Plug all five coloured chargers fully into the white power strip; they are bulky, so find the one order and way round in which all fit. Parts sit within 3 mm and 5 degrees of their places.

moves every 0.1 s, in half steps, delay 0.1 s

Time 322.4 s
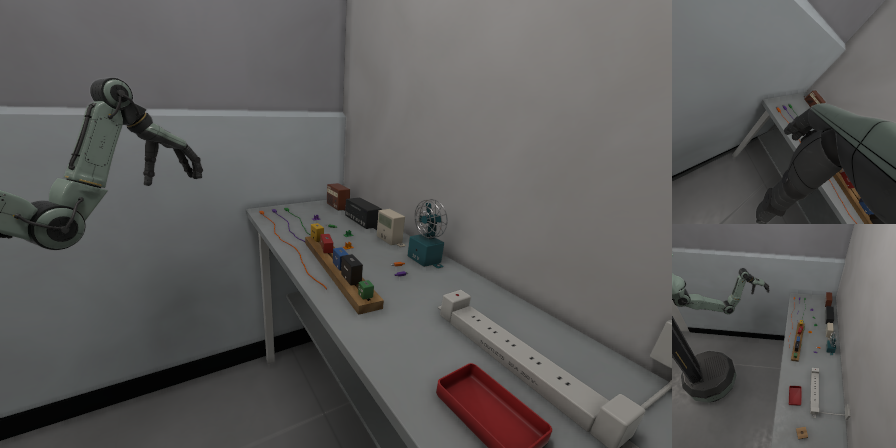C521 R377559491500600500558500581115t519487648i527625649m505626650r484626645e341572419

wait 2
Ri501500500m501500500r500488501
Ri502500500m502500500r500451492
Ri503500500m502500500r502430465
Rm502500500r503442438
Rr503475446
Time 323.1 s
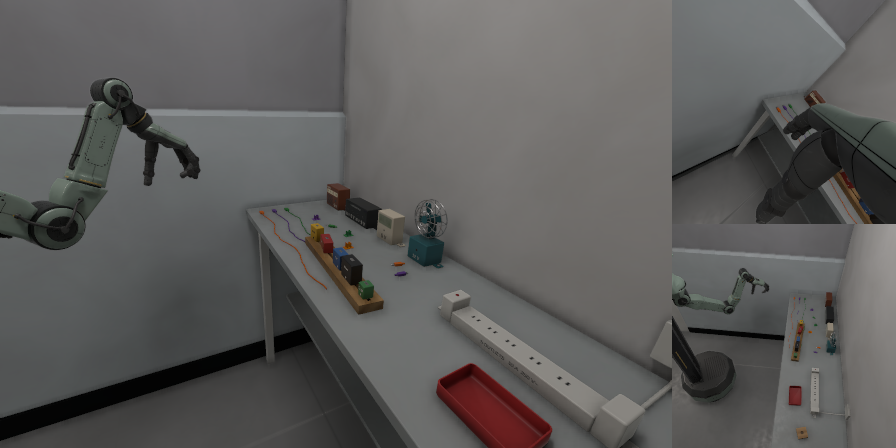C521 R377559491500600500558500581115t519487648i529625649m507626650r483574634e341572419

Rr501496472
Rr500500492
hold
R500496500
R500486500e500486500
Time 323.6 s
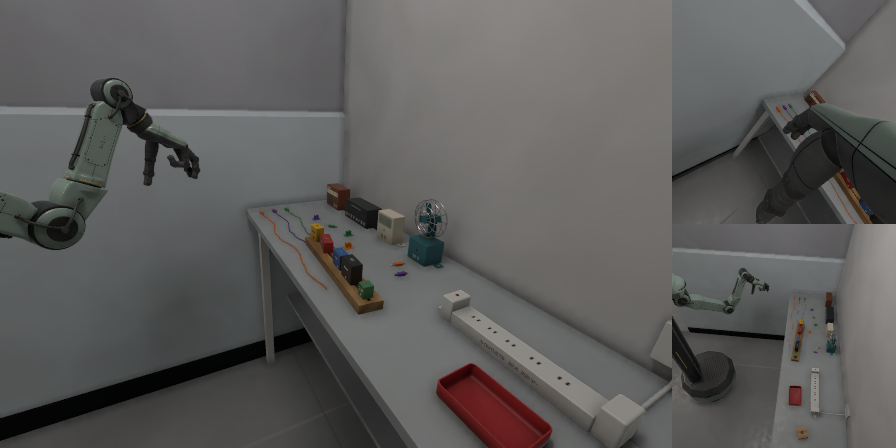C521 R377559491500600500558500581115t519487647i530625649m508626650r487548580e341572419

R500470500e498470499
R500458500e500458500
R498450499e502454504
R500450500e502454504
R500454500e502456501
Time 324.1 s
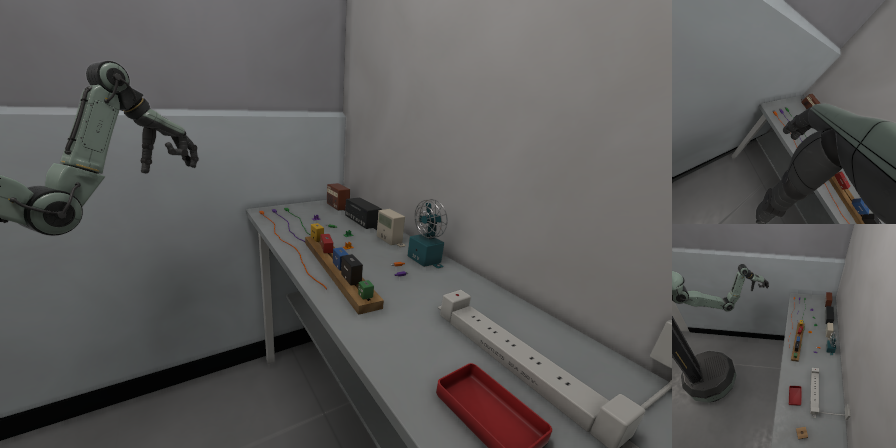C521 R377549491500600500558500581115t519487647i530625649m508626650r487548580e341564420

R500458500e500458500
R500460500e500460500
R500462500e500462500
R500464500e500462500
R500462500e500462500
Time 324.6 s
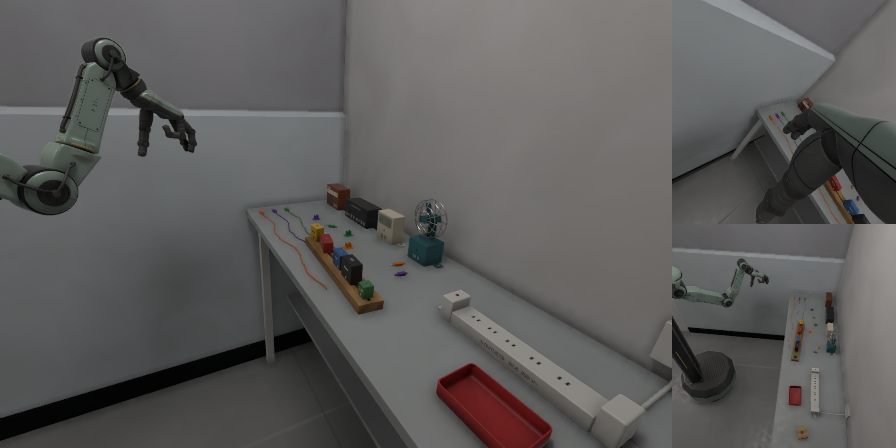C521 R377537491500600500558500581115t519487647i530625649m508626650r487548580e342552420

R500462500e498462499
R500460500e498460499
R500466500e498464496
R500476500e498472493
hold
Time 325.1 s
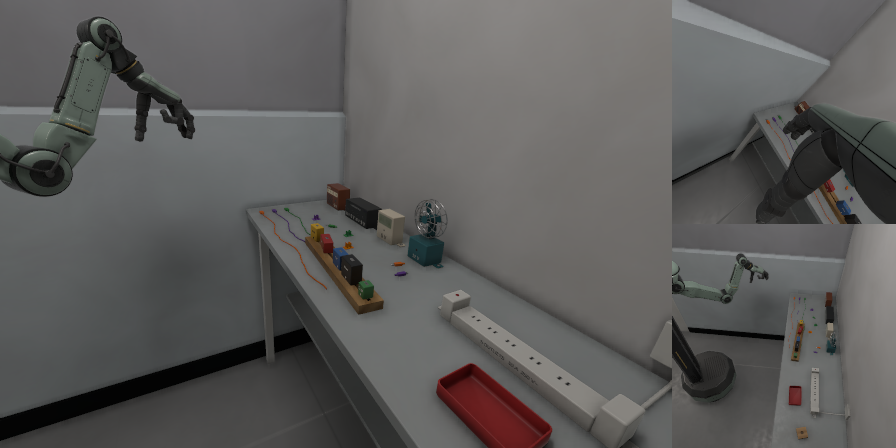C521 R377527491500600500558500581115t519487647i530625649m508626650r487548580e341541420

hold
hold
hold
hold
hold
B503500496
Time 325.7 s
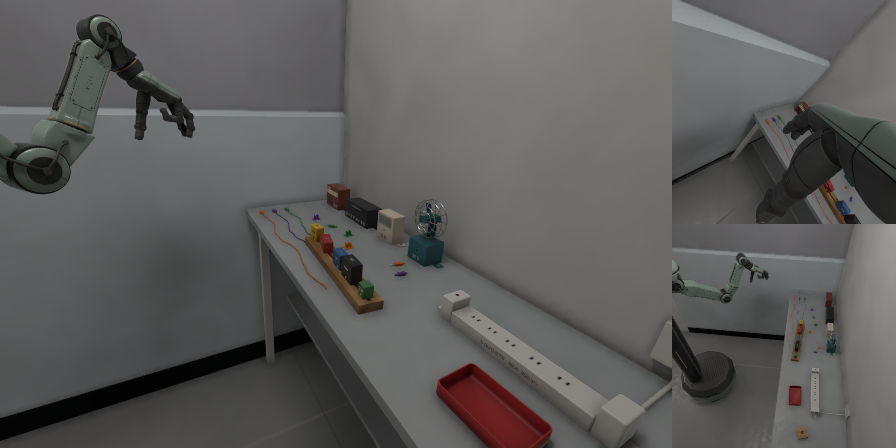C521 R377527491500600500558500581115t519487647i530625649m508626650r487548580e341540419

B509500489
R502500501 B515500480
R506502502 B521499471
B527499464
R506500499 B532499459
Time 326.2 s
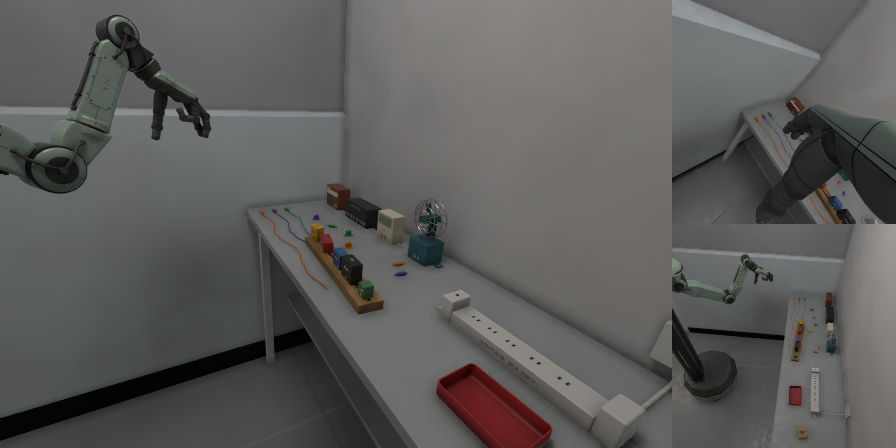C521 R393527490501600500564500577115t519487647i530625649m508626650r487548580e350540421

R503500500 B537498453
B541498446
B544498443
B546497439
R502500497 B548497435
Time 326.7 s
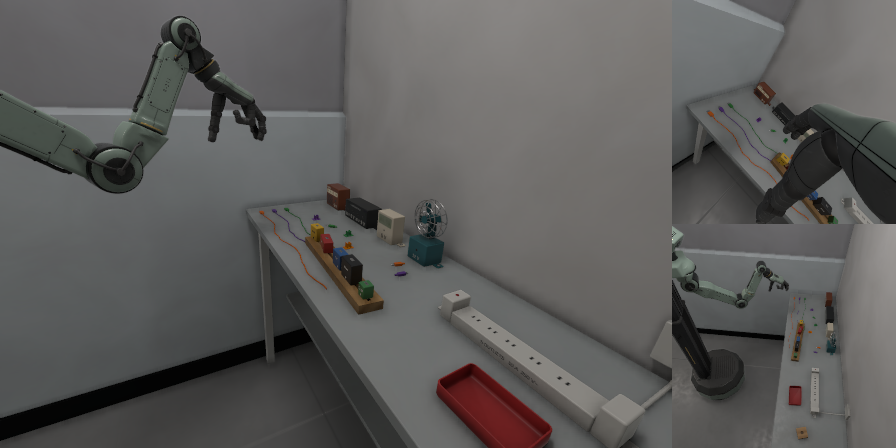C521 R436527484500600500578500563115t519487647i530625649m508626650r487548580e379540425

B550497436
B551497436
B550497435
B548497436
B546497439
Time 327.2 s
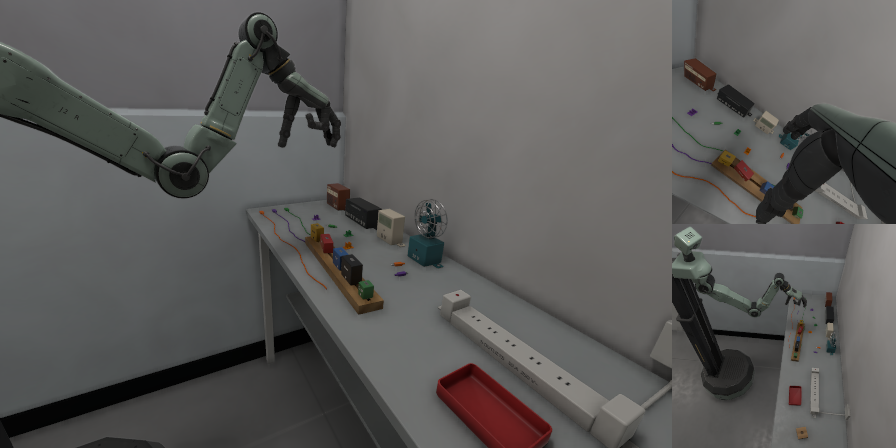C521 R488527464500600500591500542115t519487647i530625649m508626650r487548580e418540421

B544497443
B540497448
R499498502 B536498453
B532498461
B527498467
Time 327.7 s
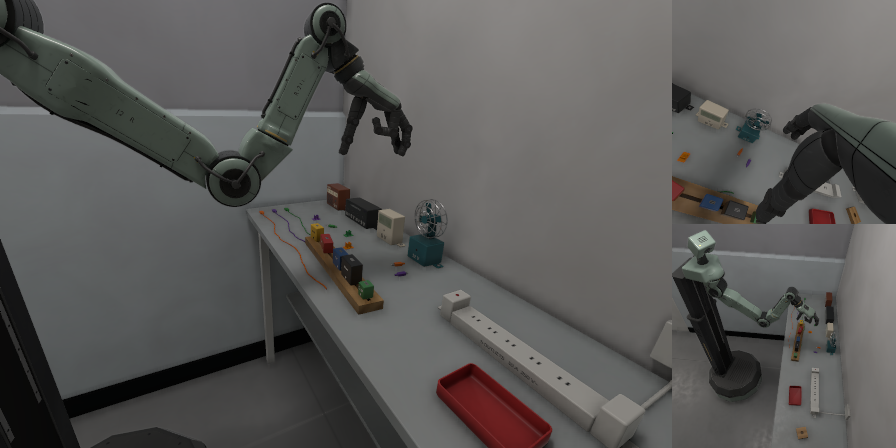C521 R526527438500600500598500522115t519487647i530625649m508626650r487548580e450540409

R497498500 B521499474
R496498502 B515499482
B508499488
R495498503
hold
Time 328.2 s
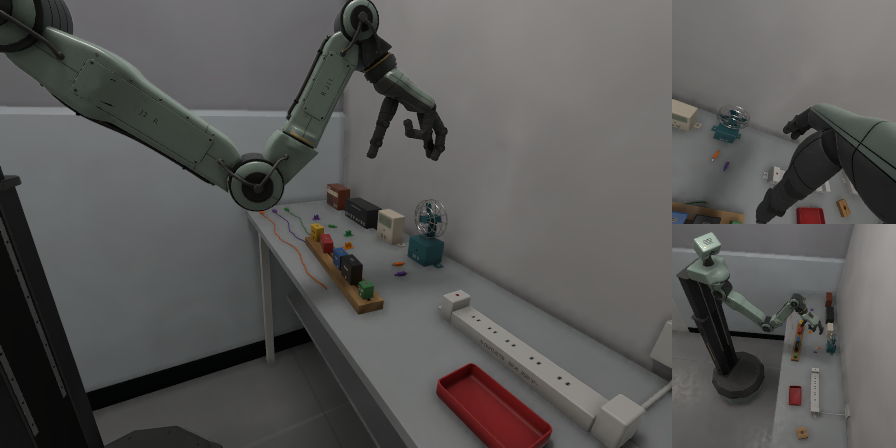C521 R539527427500600500599500515115t519487647i530625649m508626650r487548580e463540403

hold
hold
hold
hold
hold
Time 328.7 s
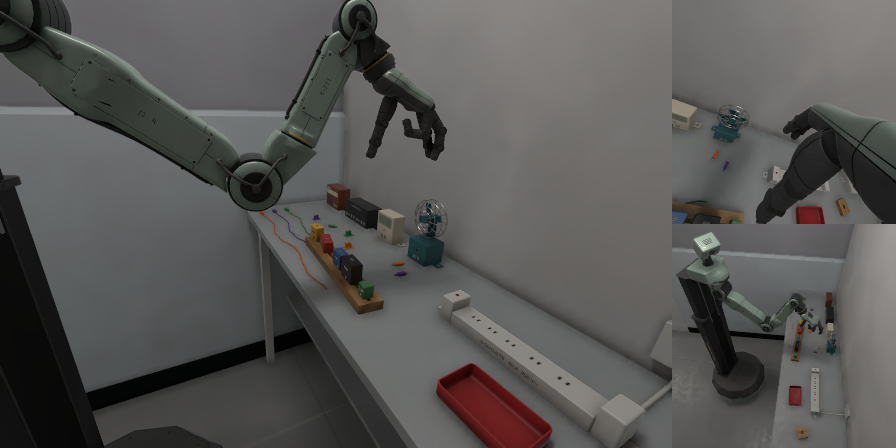C521 R538527427500600500599500515115t519487647i530625649m508626650r487548580e462540403

hold
hold
hold
R495512503496498499500t500502501i500495501m500498500 B500500500
R485524509488498498500t500506501i500492501m500494500
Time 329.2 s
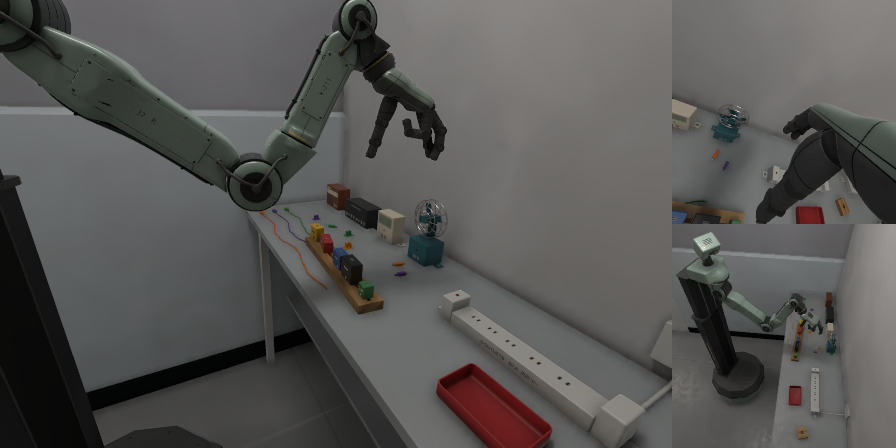C521 R538527427500600500599500515115t519487647i530625649m508626650r487548580e462540403

R478538515483496496500t500509501i500490500m500491500
R471550520477494497500t500511501i500490500m500490500
R463562524473492496500t500509501i500490500m500490500
R459570526469492493500t500506500i500490500m500489500
R458574528468492492500t500503498i500490500m500489500
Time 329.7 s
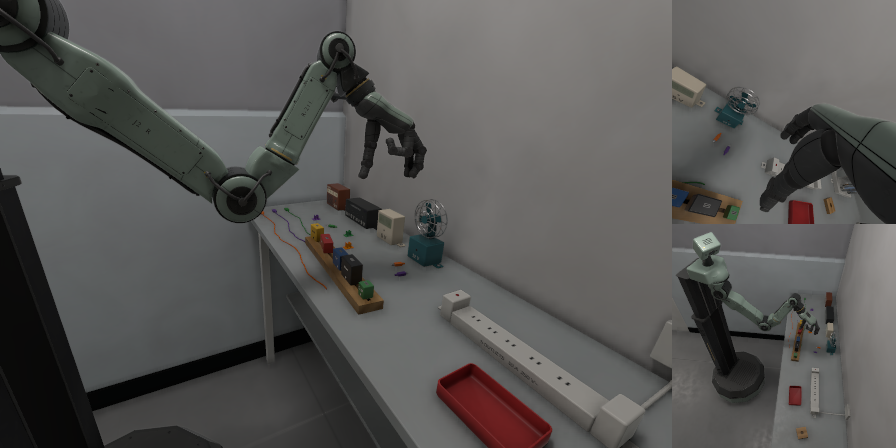C521 R531540431505598480598500520090t520501651i530608650m508611650r487548580e452548409

R456574529468490492500t500502498i500490500m500489500
R455574528469490493500t500506500i500489500m500490500
R456576526468492492500t500509500i500495500m500489500
R459576526468492492500t500510500i500496500m500495500
R459576526468490492500t500511500i500496500m500495500
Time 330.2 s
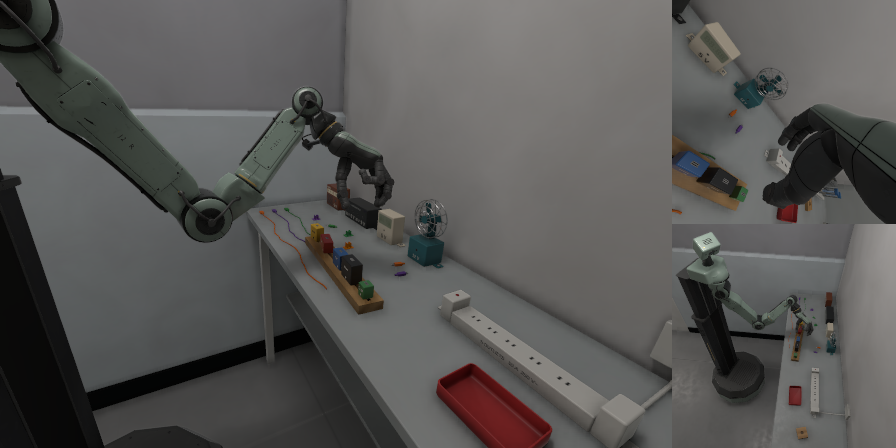C521 R519560437514587452596500528065t520510649i530594650m508594650r487548580e432561412

R460578524469490491500t500511500m500497500
R460578522470492489500t500502500m500497500r500500499
R464568520475492490500t500510499i500493499m500493499r500501497
R472558516478492493500t500501500i501500500m500499500r500501500
R483546512484496495500t500504500i500499500m500499500r500500501
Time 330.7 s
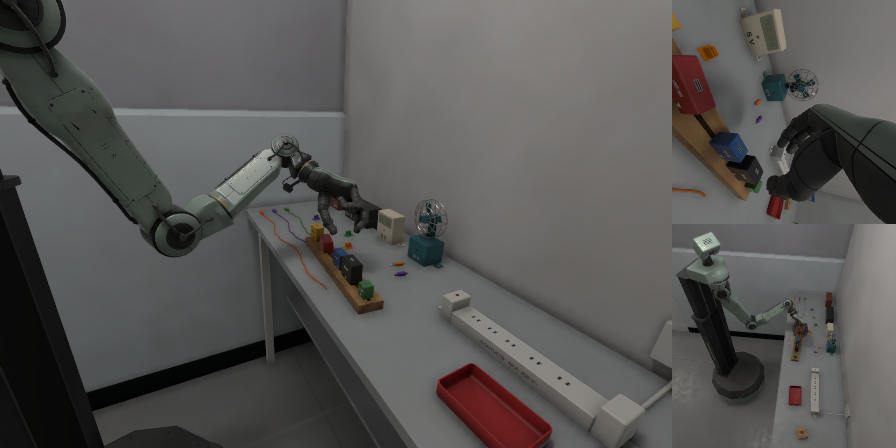C521 R509579442526569432593500536045t520523649i530587650m508587649r487549578e415569409

R489536507488496496500t500499500i500503500m500503500
R495522503493498497500i500502500m500502500
R497512500
R500504500
hold
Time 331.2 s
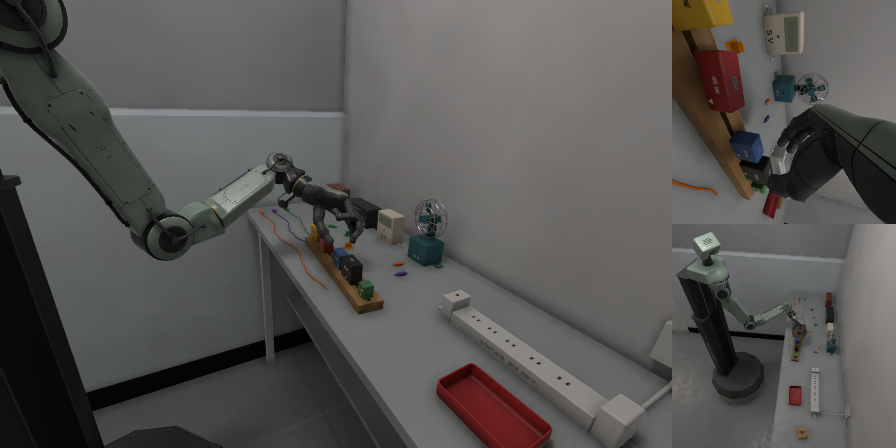C521 R507586443530561427593500538048t520522649i531590650m508590650r487548580e410571408

R500500500
hold
R500502500
R502516504
R505532507500498500500t500502500i500498500m500499500
R505538504t500503500i500499500
R502536501500500500500t500509499i500496499m500496499r500500498
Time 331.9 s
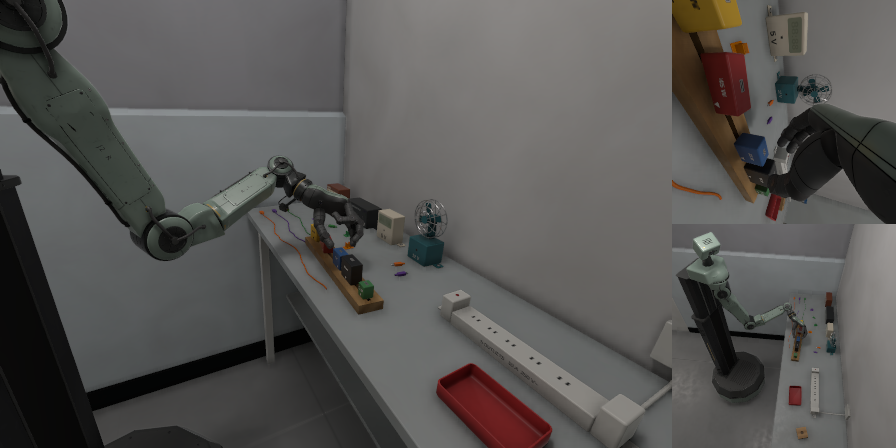C521 R508589444530562427592500538048t520523649i531590650m508590650r487548580e410571408

R500534500t500502500i500498500m500498500r500500501
R498532499t500502500r500500501
R500528500t500509498i499495499m500495499r500500498
R500522500t500501500i500498500m500498500r500500499
R500514500t500502501i500497501m500496501r500500501
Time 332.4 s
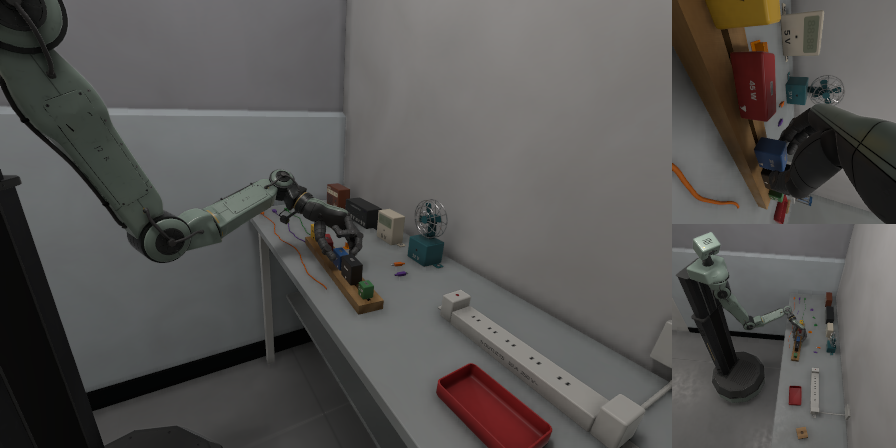C521 R508599444530561427592500538037t520530648i530585649m508586649r487548579e409571407

R500506500i501498501m500497501r500500502
R500502500t500502500i500495500m500496500r500500501
Rt500504500i500494500m500495500
Rt500504500i500494500m500495500
Rt500504500i500494500m500495500
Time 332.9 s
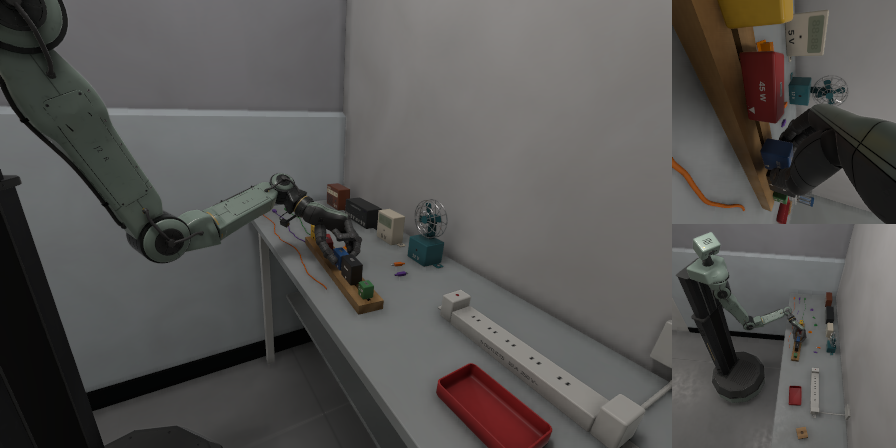C521 R508601444530562427592500538028t520533649i531579650m508580650r487548580e409572407

Rt500504499i500497499m500498499
Rt501515496i499493498m500494498r500500497
Rt502525492i498489496m500490496r500500496
Rt503528491i498487496m499488495
R500496500i498485495m499487494r500500496
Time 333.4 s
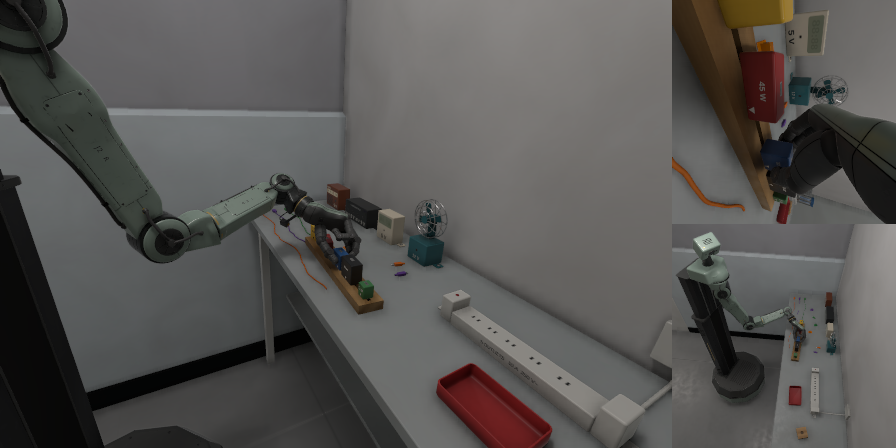C521 R508601444530562427592500538023t520535648i531577650m508577650r487549577e409572407

R500482500t503527491
R500466500r500500497
R500444500m500487495r500501497
R502426497
R525422482r500501497
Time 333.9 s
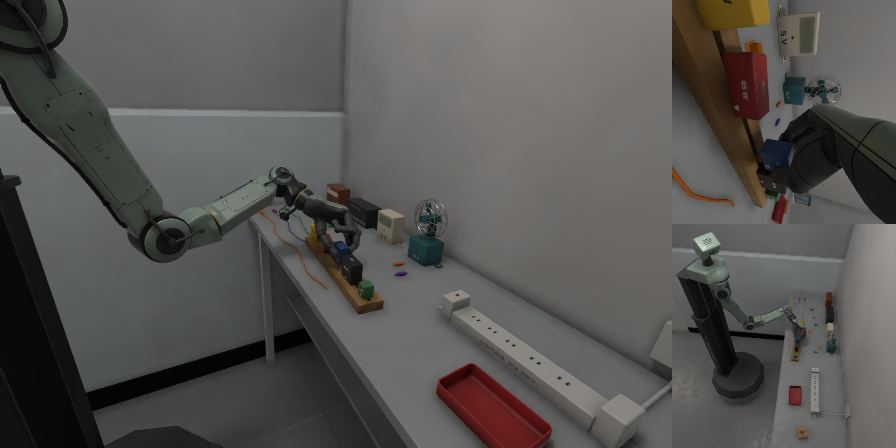C521 R508594444530562427592500538022t520535648i531576650m508577649r487549572e410571407

R550430460500498500500
R568454444r500501497
R580476436498498499500
R585492432498498499500
R585498432
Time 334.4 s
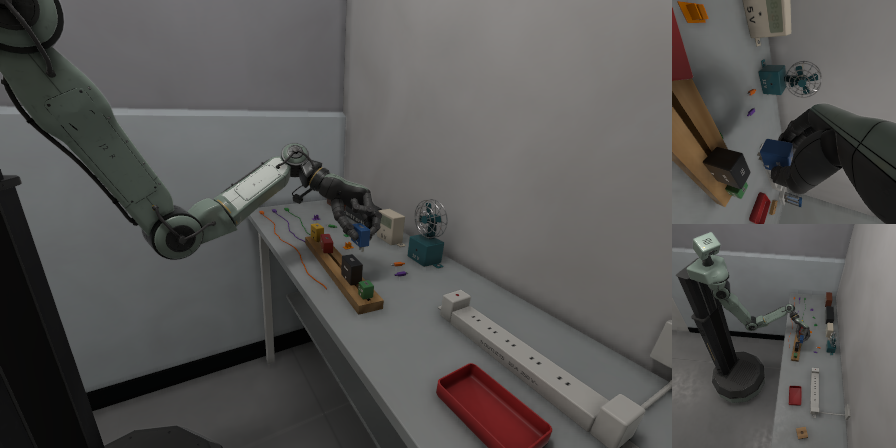C521 R522578433531562428592500539022t520535648i531576650m509577649r487550568e417569407

R585500432500498500500r500501500
R585500432500496500500
R585502432
R585502432501496498500
R585500432
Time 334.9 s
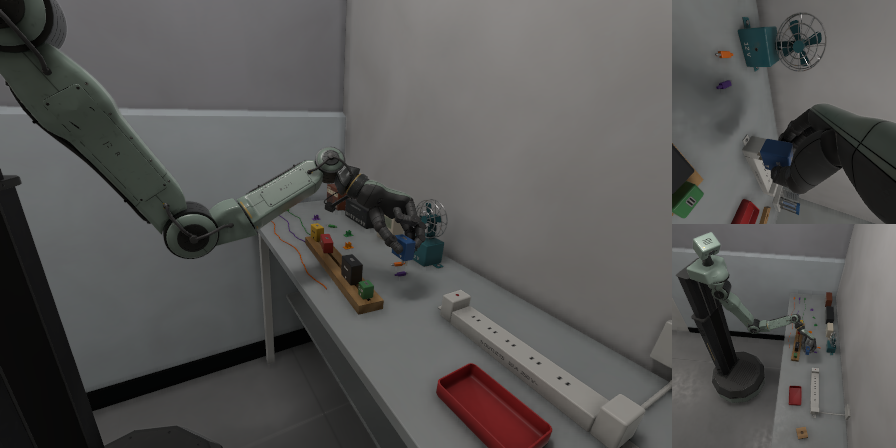C521 R546578415532562428591501541022t520535648i531576650m509577649r486551568e429566403

R585502432501496498500
R584508434
R581516434500496497500
R569528445
R552538460500496500500
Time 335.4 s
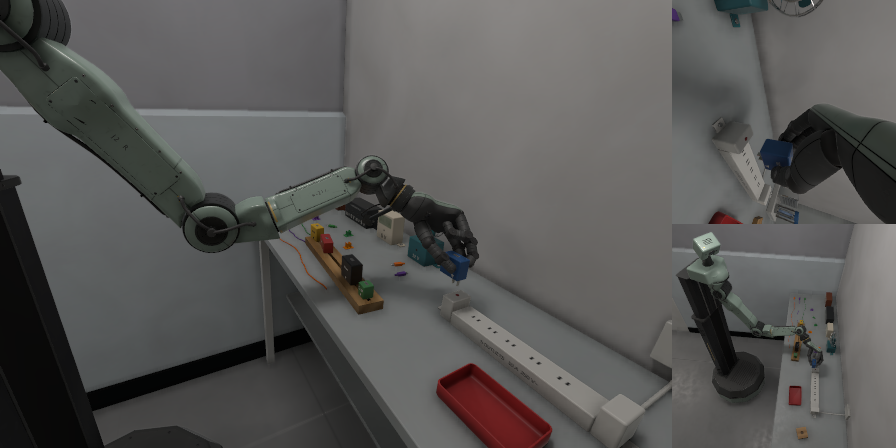C521 R569580396534561429590500543022t520535648i531576650m509577649r486551568e443559397

R532542477
R514538488t504528490
R504528498501498498500
R499516502
R499508502
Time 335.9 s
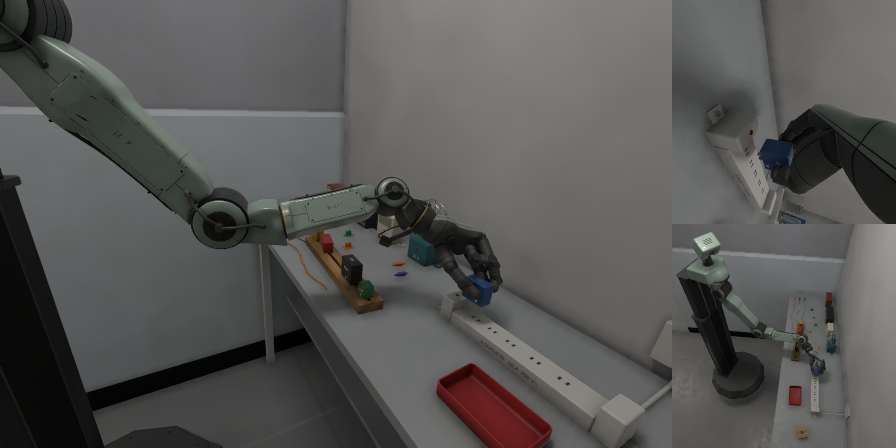C521 R577589389535562429590500544022t520536648i531576650m509577649r486551568e448556394

hold
hold
hold
R500512500501500498500
R498526499504500498500
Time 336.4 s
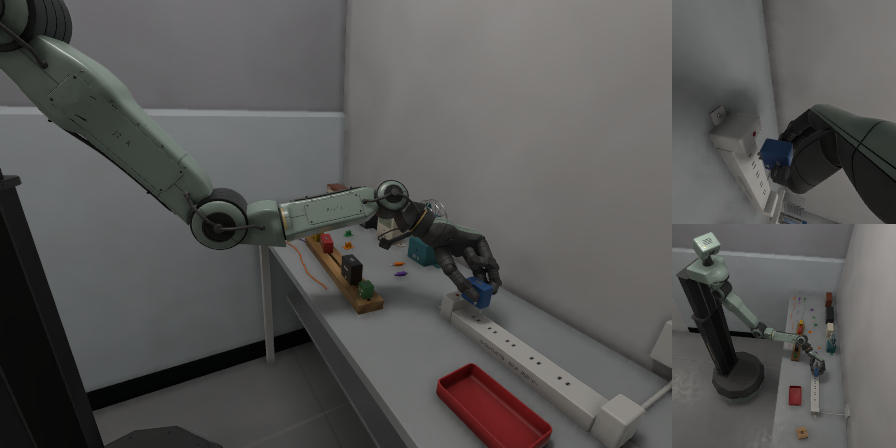C521 R577590390535562430589500545022t520536648i531576650m509577649r486551568e448556394

R498526499
R500516500
R500514500
R500516500500502497500
hold
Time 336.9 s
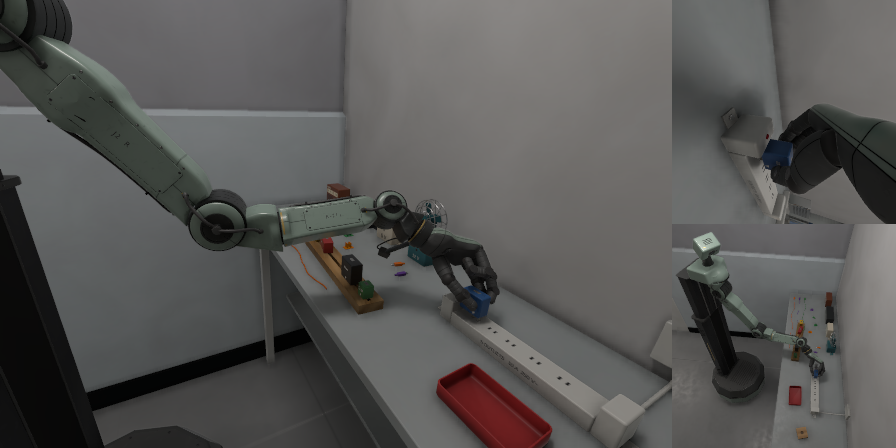C521 R577596389536562430590498544022t520536648i531576650m509577650r486551568e447557394

R497508500
hold
R500506500
R500508500
R498518499503502500500
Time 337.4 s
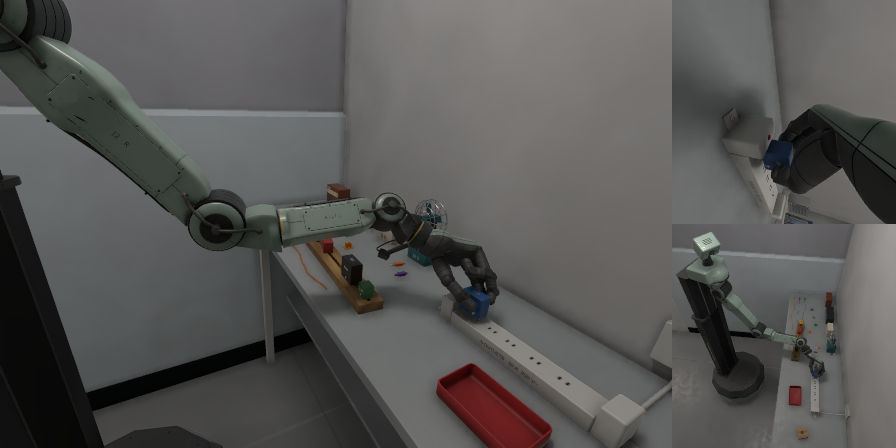C521 R577596390536562430590497544022t519536648i531576650m509577650r486551568e447557394

R498528499502504497500t506527491
R497536498502506497500
R496538499
R496536499502502501500t504527491
hold
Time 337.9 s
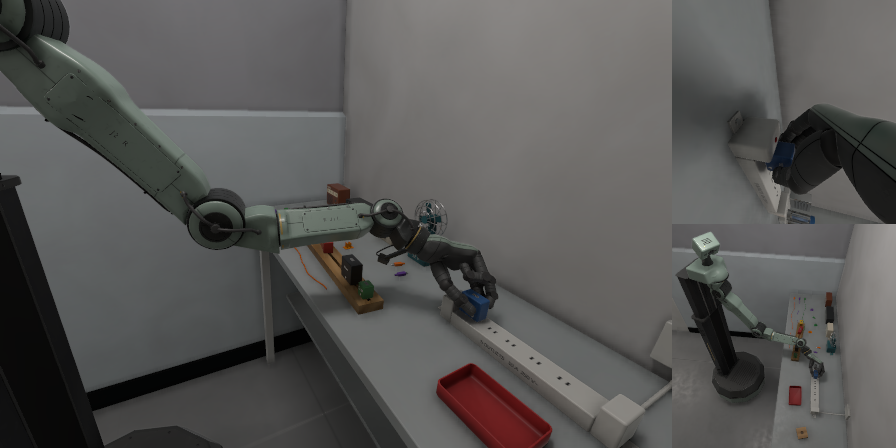C521 R577600390536562430591493541022t517536648i531576650m509577650r486551568e447556394

hold
hold
R500506497498496506500
R502496497496492512500
R501496498
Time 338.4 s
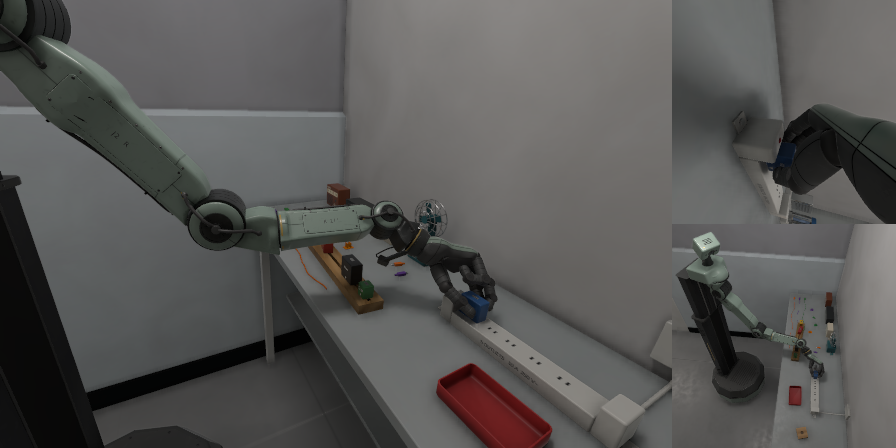C521 R577600390536562430590496543022t517536648i531576650m509577650r486551568e447557394

R501496498500496503500
R501498498500498500500
hold
hold
R501500498t503521494i498489497m499490497
R501502498t501507498i499496499m500497499
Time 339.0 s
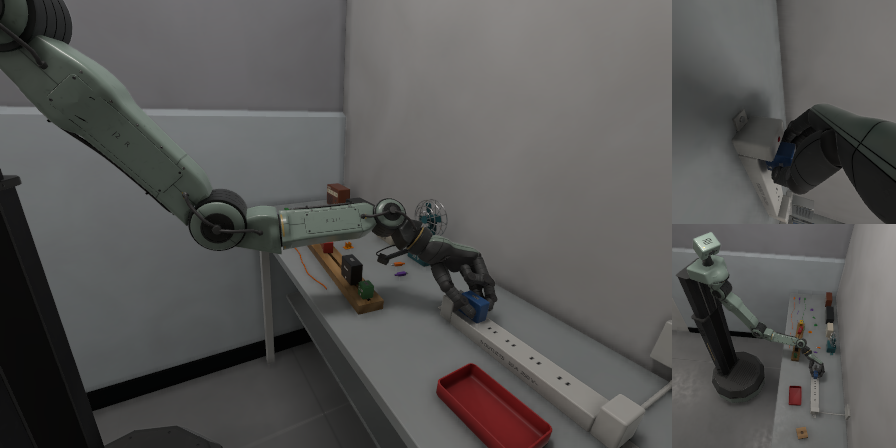C521 R577600390536562430590498544023t518535648i531576650m509577650r486551568e447556394

R501504498t500499500i500501500m500501500
hold
Ri500501500m500501500
Rt501500500i500501500m500501500
Rt500498500i500503500m500503500
Rt501494500i500506500m500506500r500499503
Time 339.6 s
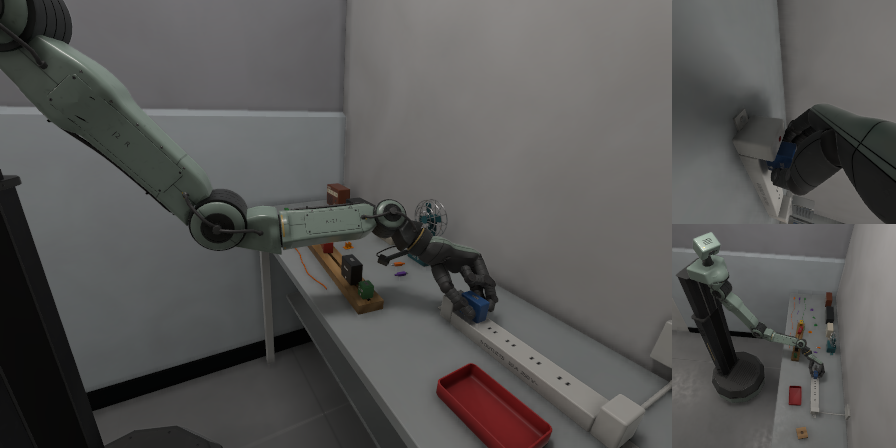C521 R577600389536562430590498544027t518533649i531578650m509579650r486551568e447556394

Rm499505500r500498507
Rt501497500r500497508
Rt501501500i500501500m499500500r500499506
R498488499t500498500i500503500m500503500r500499505
R497472500t500494500i500506500m500506500
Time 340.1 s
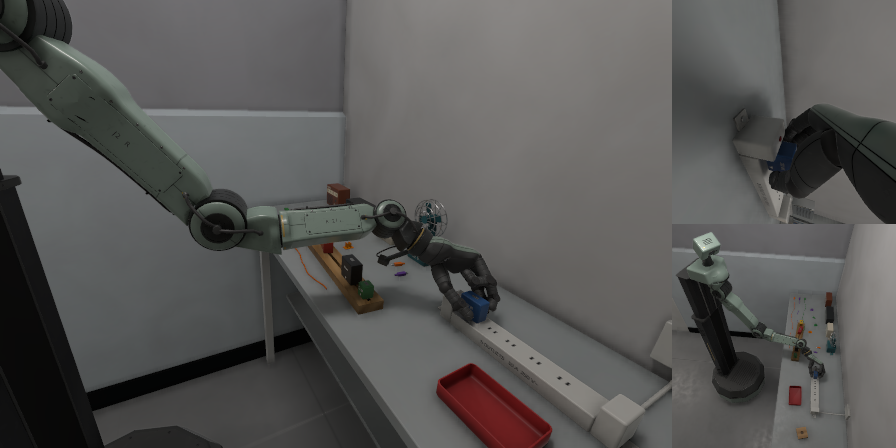C521 R577600389536562430590498544037t519528649i531584650m508584650r487549577e447556394

R496452502
R489436504r500500501
R463440514502502501500
R429458528503504502500
R409476537502504504500
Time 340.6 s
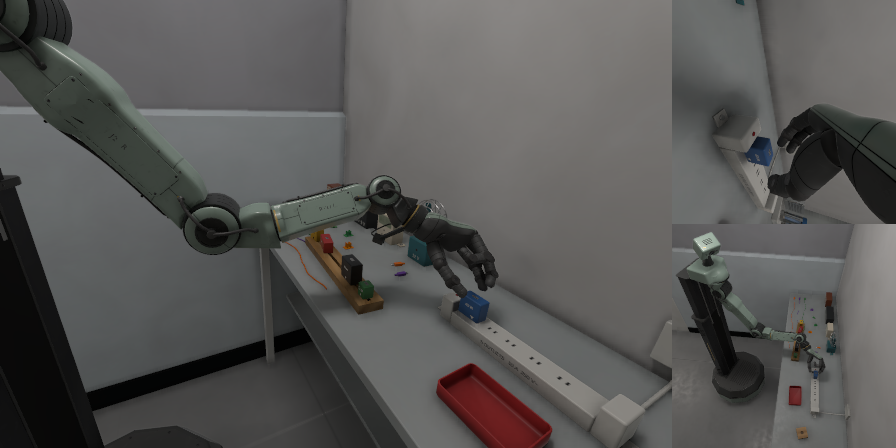C521 R571587392535563431590498544049t519522649i531590650m508590650r487548580e444559394

R402488539502504504500
R400496538505506504500
R400500538505506504500
R402502539503506505500
R400504538502506504500
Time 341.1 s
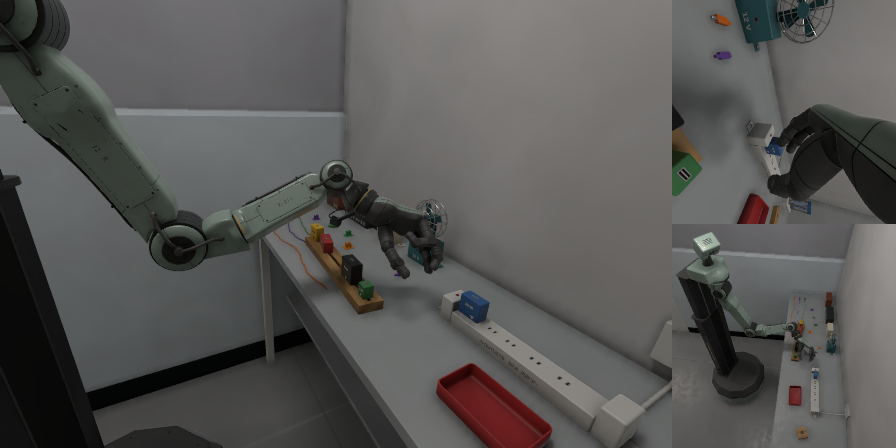C521 R544584402531567433591499541049t519522649i531590650m508590650r487548580e426568395

R410506536503506502500
R423510528503504502500
R441512522502504504500
R459516516502504504500
R477514510
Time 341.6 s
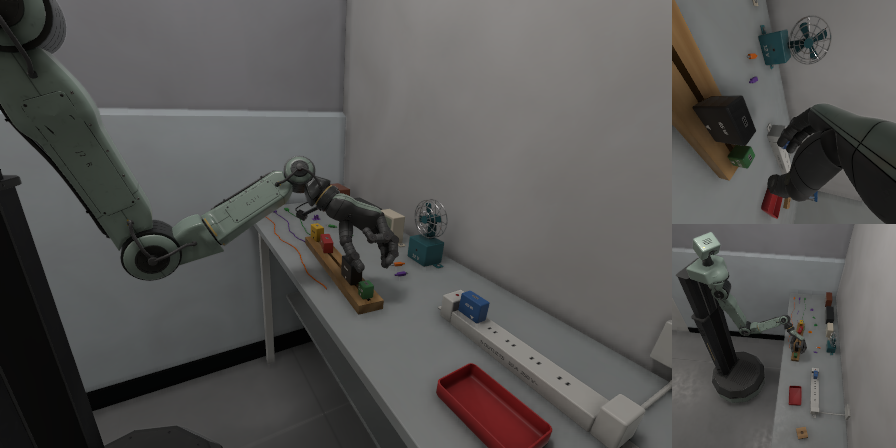C521 R523586410528569434592500538049t519522649i531590650m508590650r487548580e412574394

R489512504
R496508502
hold
hold
hold
R500516500t500501500i500499500
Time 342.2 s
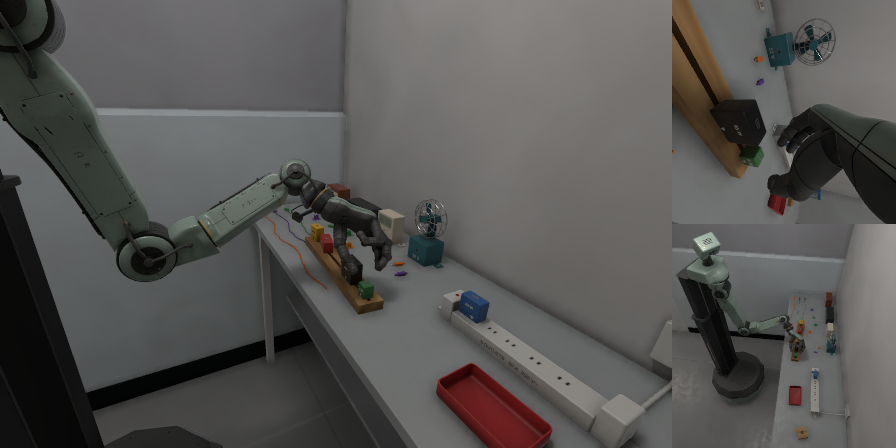C521 R521588411527570434593500538049t519522649i531590650m508590650r487548580e410574394

R500536500t501506499i500497499m500497499r500500499
R501548498t500502500i500498500m500498500r500501500
R500552500t500504500i500496500m500495500r500500501
R500542500i500496500m500496500r500500501
R500528500t500503500i500495500m500495500
